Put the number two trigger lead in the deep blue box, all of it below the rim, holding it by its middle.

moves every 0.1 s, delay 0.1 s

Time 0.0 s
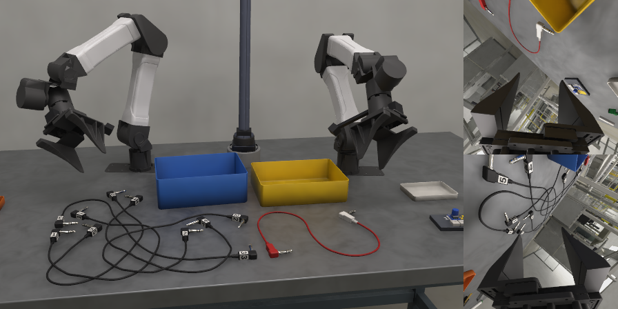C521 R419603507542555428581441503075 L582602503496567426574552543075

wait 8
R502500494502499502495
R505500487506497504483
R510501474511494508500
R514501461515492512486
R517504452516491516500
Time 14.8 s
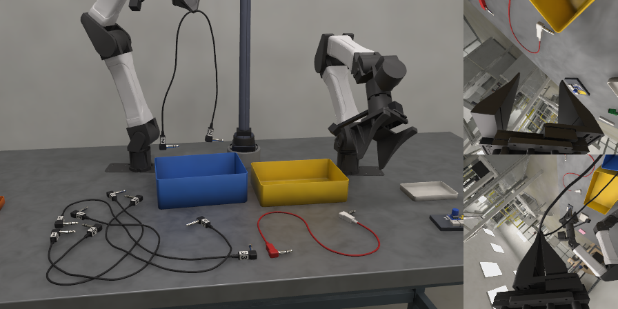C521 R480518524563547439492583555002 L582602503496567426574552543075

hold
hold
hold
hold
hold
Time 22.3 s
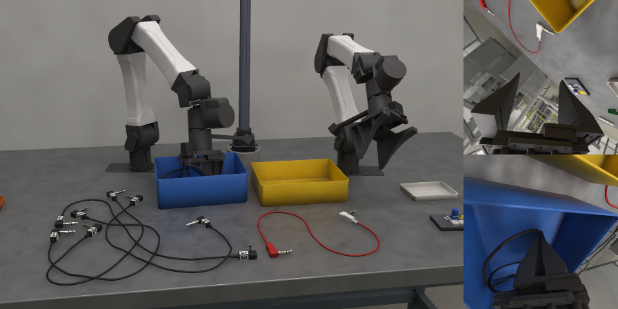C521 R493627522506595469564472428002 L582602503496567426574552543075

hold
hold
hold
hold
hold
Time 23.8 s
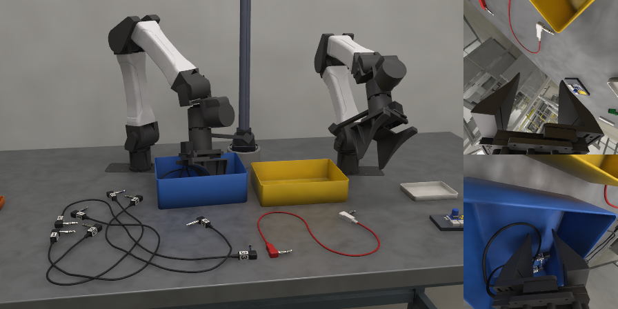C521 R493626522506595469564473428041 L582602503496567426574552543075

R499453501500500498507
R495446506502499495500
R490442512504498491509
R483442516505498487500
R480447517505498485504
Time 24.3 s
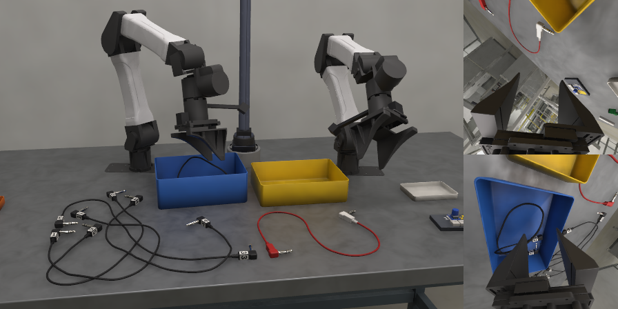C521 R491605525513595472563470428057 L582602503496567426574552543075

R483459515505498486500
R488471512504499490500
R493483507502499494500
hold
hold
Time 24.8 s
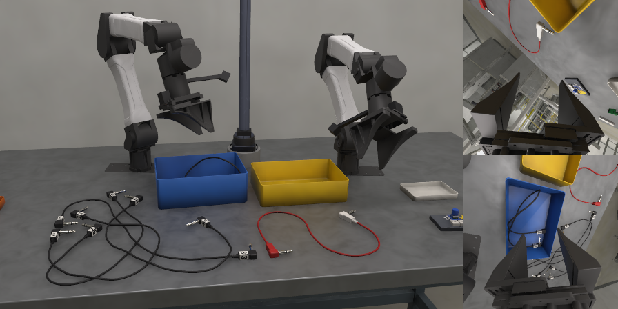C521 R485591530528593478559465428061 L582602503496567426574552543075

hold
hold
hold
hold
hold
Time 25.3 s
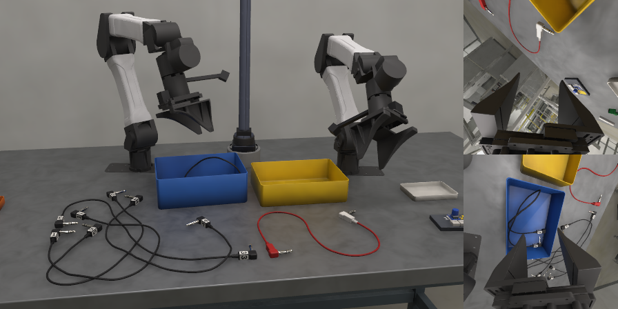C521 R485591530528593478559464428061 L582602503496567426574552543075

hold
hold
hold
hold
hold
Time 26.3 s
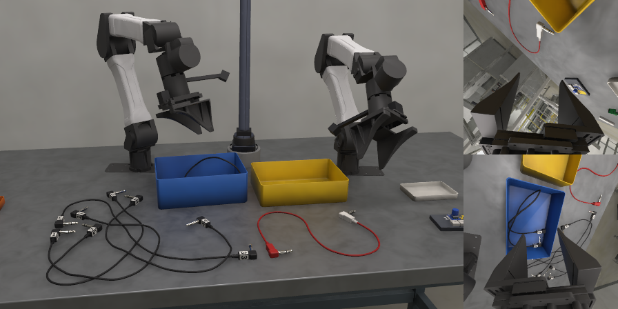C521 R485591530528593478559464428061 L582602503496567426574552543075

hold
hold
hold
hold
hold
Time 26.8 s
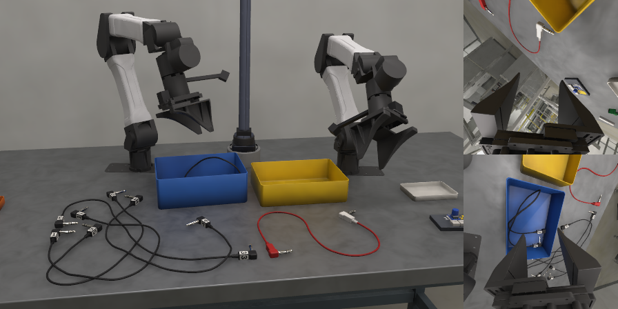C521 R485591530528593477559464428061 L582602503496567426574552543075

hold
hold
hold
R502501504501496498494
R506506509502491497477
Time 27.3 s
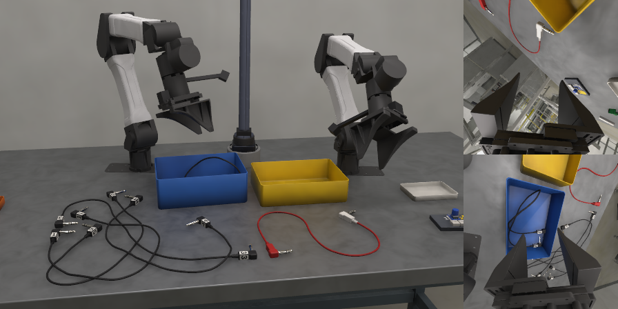C521 R485591530529593478559464428060 L582602503496567426574552543075

R511518518504483494500
R514529525506477493489
R517538526506471492500
R518541522504470493500
R514540510501475494500
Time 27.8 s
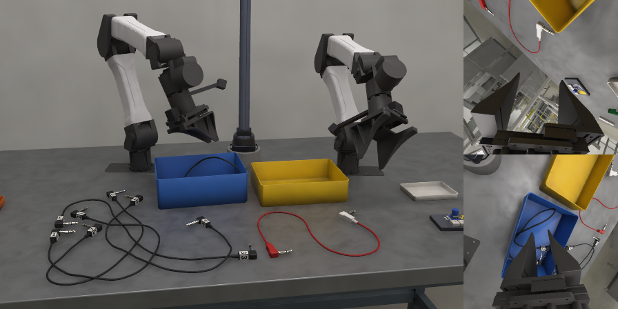C521 R490601538541591494575462446027 L582602503496567426574552543075

R509537501499482497500
R504534494498489498500
R502533491498494499500
R500533489497497500500
R499531488
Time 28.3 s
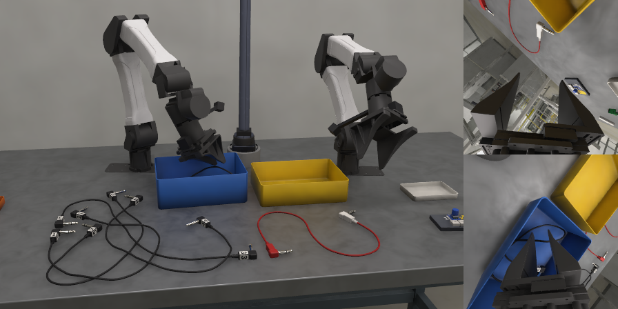C521 R494616537545589501583458463027 L582602503496567426574552543075

R494526486496499501500
R489522483494500502500
R485514483493500502500
R486507485494500502500
R492496492498501501500
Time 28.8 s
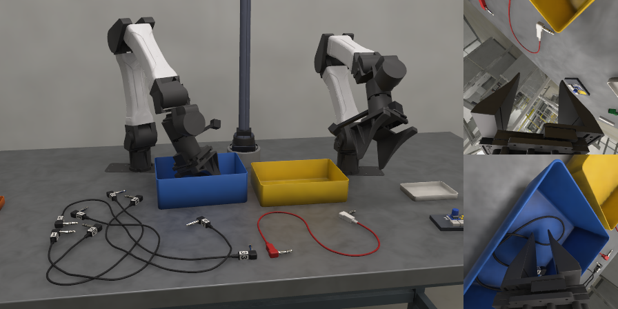C521 R491625530544590495584457467027 L582602503496567426574552543075

R501485500502503500500
R508471505505504499500
R511459505506505498503
R509450505504505499500
R502444505501507501523
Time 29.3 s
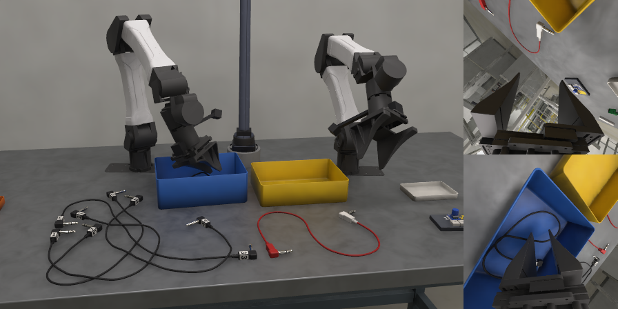C521 R492615530544590497582458462030 L582602503496567426574552543075

R492441508496512505500
R484443510493518508509
R482453510493518509500
R484466507494514507500
R490481504497508504500
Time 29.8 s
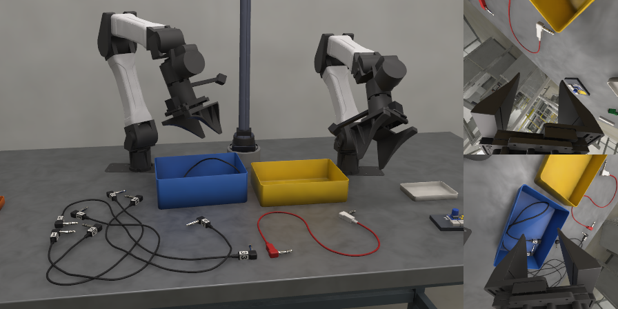C521 R488593533535592483576462448061 L582602503496567426574552543075

R495491502498504502500
hold
hold
hold
hold
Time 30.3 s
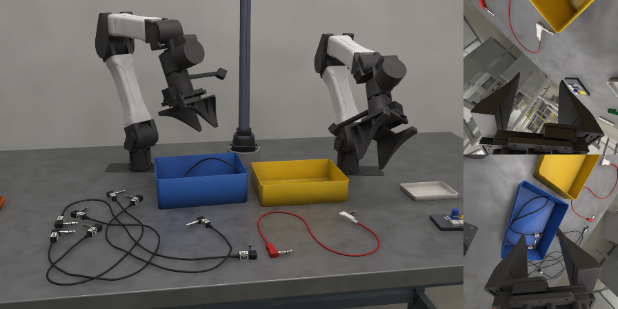C521 R486590534531593480575463445061 L582602503496567426574552543075

hold
hold
hold
hold
hold
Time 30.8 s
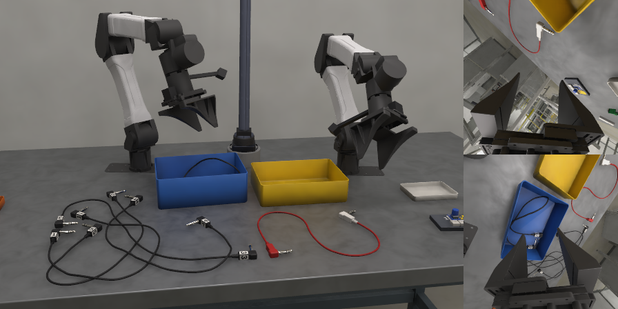C521 R486590534531593480575463445061 L582602503496567426574552543075

hold
hold
hold
hold
hold
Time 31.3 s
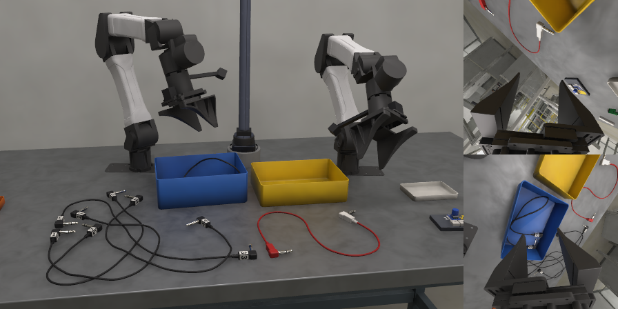C521 R486590534531593480575463445061 L582602503496567426574552543075

hold
hold
hold
hold
hold
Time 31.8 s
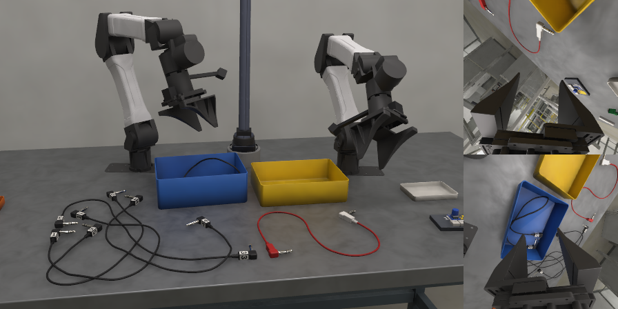C521 R486590534531593480575463445061 L582602503496567426574552543075

hold
hold
hold
hold
hold
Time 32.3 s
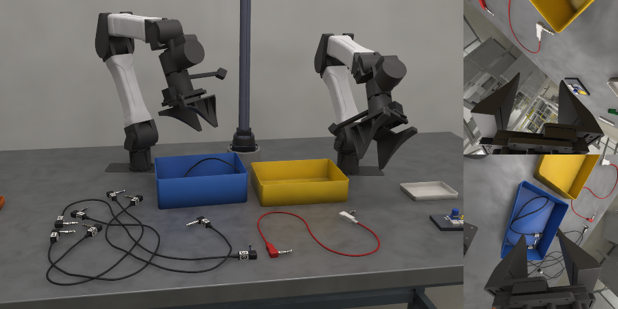C521 R486590534531593480575463445061 L582602503496567426574552543075

hold
hold
hold
hold
hold
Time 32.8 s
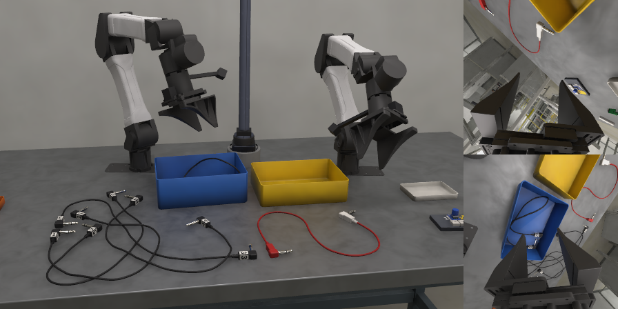C521 R486590534531593480575463445061 L582602503496567426574552543075

hold
hold
hold
hold
hold
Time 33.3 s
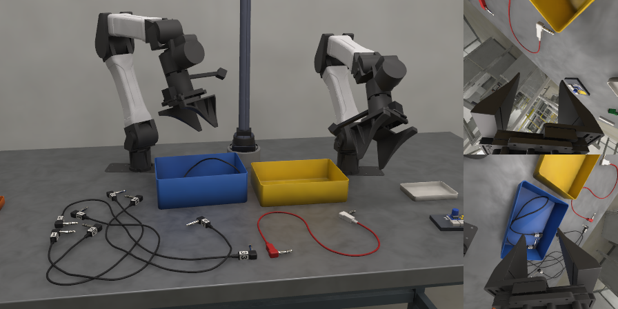C521 R486590534531593480575463445061 L582602503496567426574552543075

hold
hold
hold
hold
hold
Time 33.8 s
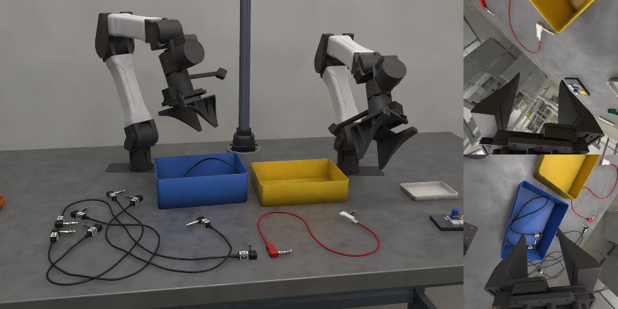C521 R486590534531593480575463445061 L582602503496567426574552543075

hold
hold
hold
hold
hold
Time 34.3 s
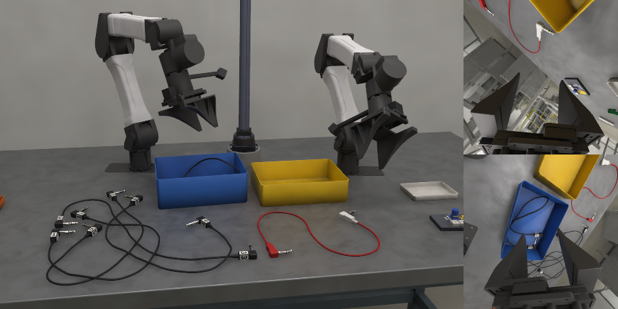C521 R486590534531593480575463445061 L582602503496567426574552543075

hold
hold
hold
R504502502499497501472
R509509505499493502460
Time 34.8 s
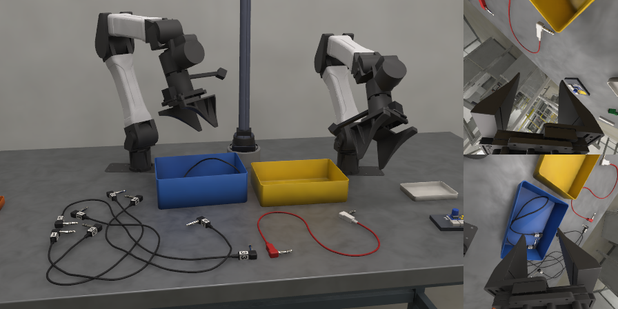C521 R486590534531593480575463445060 L582602503496567426574552543075

R518521508499487504460
R524534511498480506473
R527543510497473509500
R525546507495467510500
R518543500493463511500
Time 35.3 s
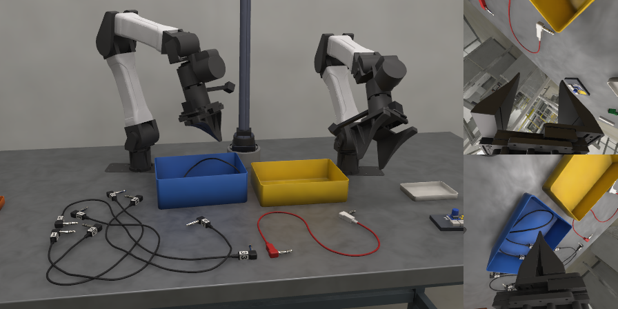C521 R495601538529594485589468468000 L582602503496567426574552543075

R509539494492460511500
R498533486491460511500
R490525479491462511500
R484519475491463509500
R480515472491465508500
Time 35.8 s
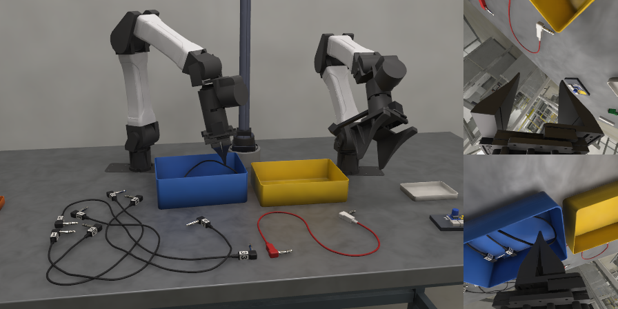C521 R496616533521597488595482526000 L582602503496567426574552543075

R475513473492466507500
R472513478493466505500
R468514484494467504500
R465514490495468504500
R465512493495469503500
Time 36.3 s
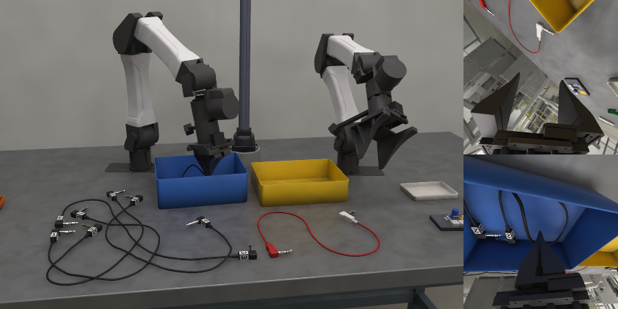C521 R484622524519597487571495570000 L582602503496567426574552543075

R466510493495469503500
R465508495495467504500
R465506497494465505500
R470503499494468506500
R477501501494475505500
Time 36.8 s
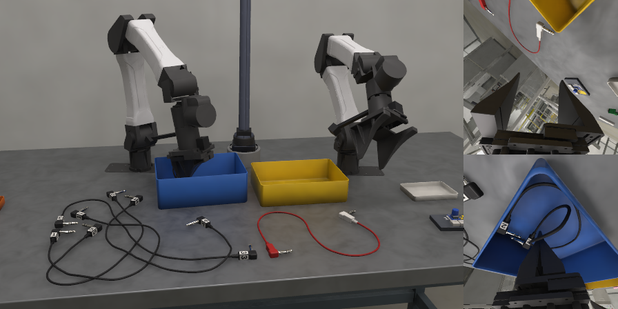C521 R470625521519598489529506595000 L582602503496567426574552543075

R486500501496484503500
hold
hold
hold
hold
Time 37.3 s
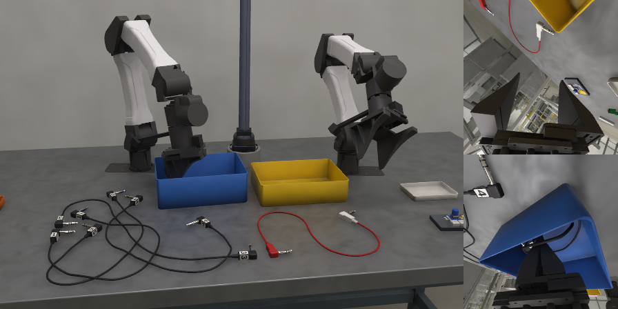C521 R465625521518598487511511599000 L582602503496567426574552543075

hold
hold
hold
hold
hold
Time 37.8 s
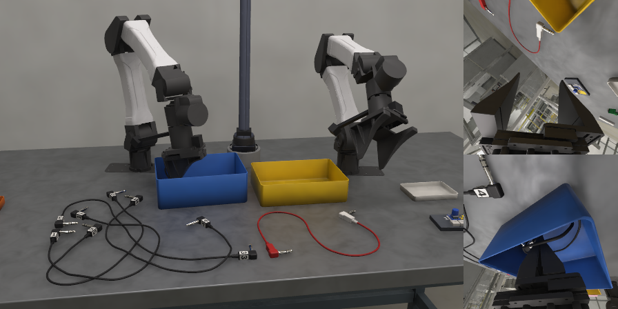C521 R465625521518598487511511599000 L582602503496567426574552543075

hold
hold
hold
hold
hold
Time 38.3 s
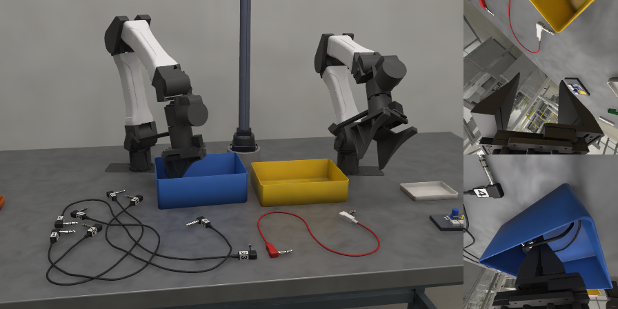C521 R465625521518598487511511599000 L582602503496567426574552543075

hold
hold
hold
hold
hold
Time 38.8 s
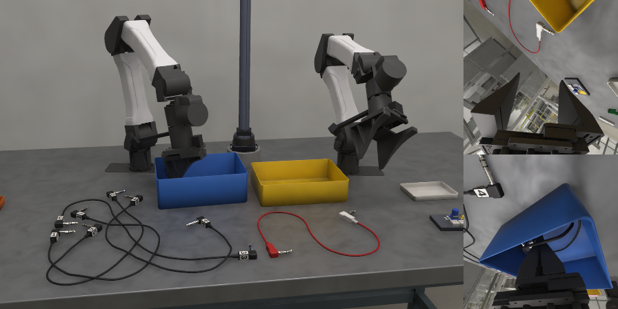C521 R465625521518598487511511599000 L582602503496567426574552543075

hold
hold
hold
hold
hold
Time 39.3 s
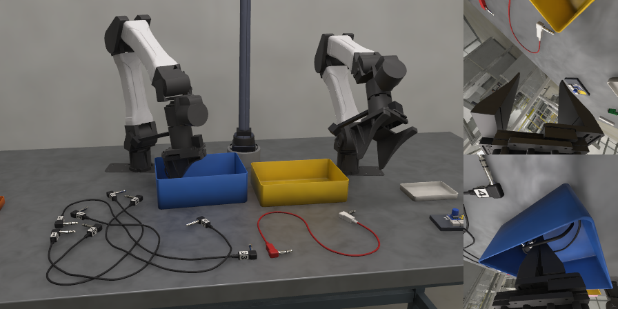C521 R465625521518598488511511599000 L582602503496567426574552543075

hold
R497493501500502501500
R496484501500503500500
R496472500500507499500
R499462499499510498510
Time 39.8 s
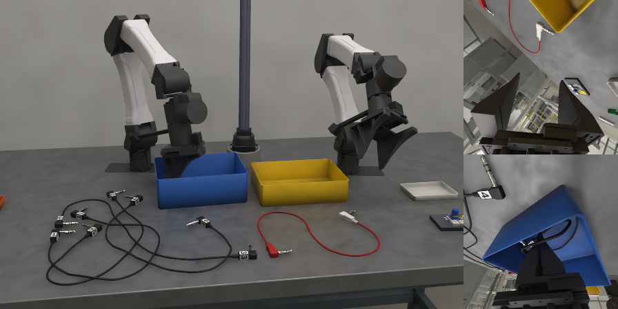C521 R465622522517598488513510599000 L582602503496567426574552543075

R503455499499517497507
R506453500499524495507
R512458501502531494500
R518465503505536492512
R524472504507538490500
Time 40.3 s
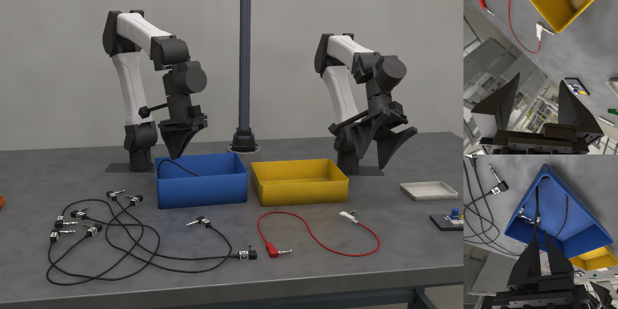C521 R467605522519597483544508590024 L582602503496567426574552543075

R526478505508539490511
R528481506509539490500
R528483506509539489510
R528484505509538489500
R527485505509536489504
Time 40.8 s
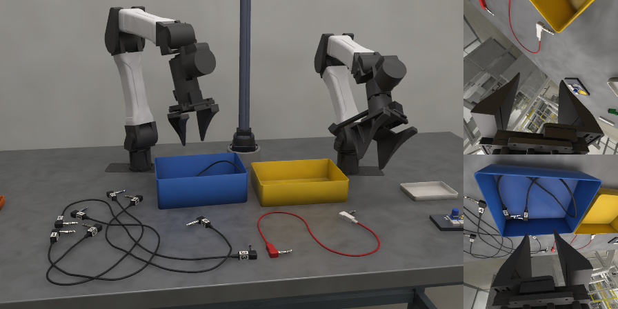C521 R478596524523595482586489550047 L582602503496567426574552543075

R522488504507529492500
R515491503505521494500
hold
R504497501
hold
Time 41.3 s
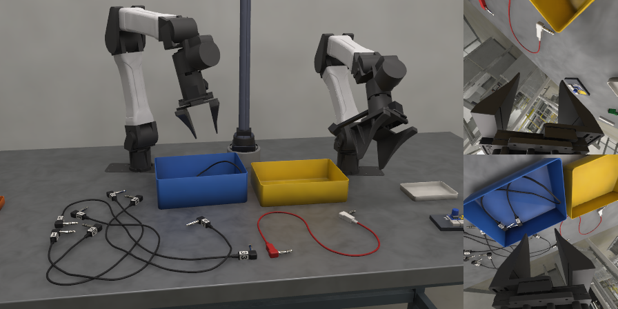C521 R485592525526595481596477517051 L582602503496567426574552543075

hold
hold
hold
R501499500
hold
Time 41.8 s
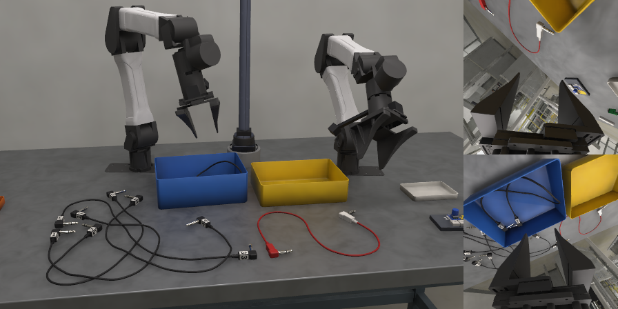C521 R486592525527594481596477517051 L582602503496567426574552543075

hold
hold
hold
hold
hold
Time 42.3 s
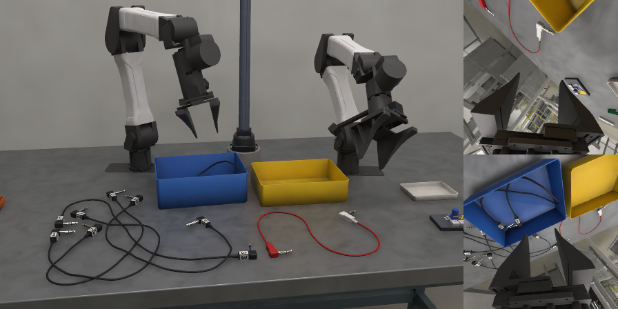C521 R486592525527594481596477517051 L582602503496567426574552543075

hold
hold
hold
hold
hold
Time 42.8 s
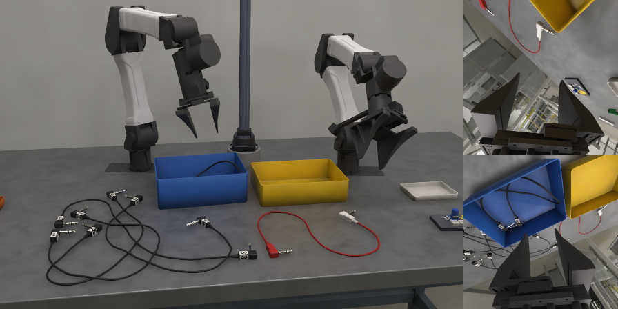C521 R486592525527594481596477517051 L582602503496567426574552543075

hold
hold
hold
hold
hold
